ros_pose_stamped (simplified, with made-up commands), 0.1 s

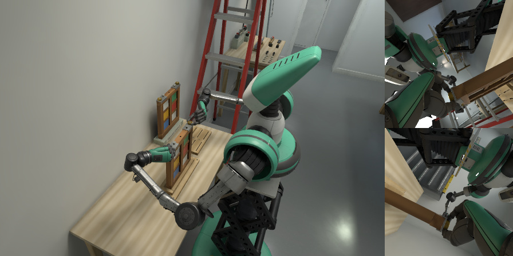R 401 -117 334, 45 86 -24, -88 47 1, 10, tips 15 31 124, 15 67 125, 7 45 62, -10 42 56, -22 42 51. L 400 129 334, 19 -95 -24, 98 20 1, 10, tips 15 -31 124, 16 -67 125, 6 -45 63, -10 -43 56, -22 -42 50. Base. Camera -33 886 1158, 30 -72 -62, -90 -43 5
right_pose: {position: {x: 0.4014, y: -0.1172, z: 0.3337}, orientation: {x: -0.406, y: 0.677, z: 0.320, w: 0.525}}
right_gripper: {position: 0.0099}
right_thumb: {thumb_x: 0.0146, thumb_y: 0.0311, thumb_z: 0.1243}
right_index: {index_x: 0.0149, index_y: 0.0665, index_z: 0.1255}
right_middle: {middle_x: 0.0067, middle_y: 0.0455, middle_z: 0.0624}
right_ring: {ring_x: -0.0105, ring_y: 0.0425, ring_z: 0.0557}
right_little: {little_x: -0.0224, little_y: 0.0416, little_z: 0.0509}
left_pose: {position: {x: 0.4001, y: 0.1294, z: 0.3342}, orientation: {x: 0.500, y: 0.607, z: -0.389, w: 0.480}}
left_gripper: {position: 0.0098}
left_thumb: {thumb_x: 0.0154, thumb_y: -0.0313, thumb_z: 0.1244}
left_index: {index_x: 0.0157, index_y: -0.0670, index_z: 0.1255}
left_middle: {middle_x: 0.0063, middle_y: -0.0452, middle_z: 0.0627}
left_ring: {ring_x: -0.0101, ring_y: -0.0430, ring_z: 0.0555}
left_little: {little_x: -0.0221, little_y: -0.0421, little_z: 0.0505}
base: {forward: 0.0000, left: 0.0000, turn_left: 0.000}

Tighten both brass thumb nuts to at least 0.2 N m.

right_pose: {position: {x: 0.4015, y: -0.1172, z: 0.3335}, orientation: {x: -0.406, y: 0.676, z: 0.319, w: 0.525}}
right_gripper: {position: 0.0109}
right_thumb: {thumb_x: 0.0146, thumb_y: 0.0301, thumb_z: 0.1243}
right_index: {index_x: 0.0149, index_y: 0.0685, index_z: 0.1255}
right_ring: {ring_x: -0.0107, ring_y: 0.0426, ring_z: 0.0555}
right_little: {little_x: -0.0221, little_y: 0.0402, little_z: 0.0509}
left_pose: {position: {x: 0.4003, y: 0.1292, z: 0.3342}, orientation: {x: 0.500, y: 0.607, z: -0.389, w: 0.480}}
left_gripper: {position: 0.0104}
left_thumb: {thumb_x: 0.0154, thumb_y: -0.0313, thumb_z: 0.1234}
left_index: {index_x: 0.0157, index_y: -0.0700, index_z: 0.1255}
left_middle: {middle_x: 0.0063, middle_y: -0.0444, middle_z: 0.0632}
left_ring: {ring_x: -0.0102, ring_y: -0.0433, ring_z: 0.0555}
left_little: {little_x: -0.0214, little_y: -0.0413, little_z: 0.0509}
base: {forward: -0.0001, left: 0.0000, turn_left: 0.000}
